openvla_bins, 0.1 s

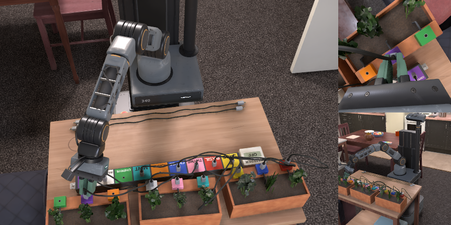R -237 223 1098, -16 93 34, -96 -22 15, 12. Base. Camera 1886, 0 -61 -79

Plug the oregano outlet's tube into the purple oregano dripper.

128 128 128 128 129 128 1 128 128 128
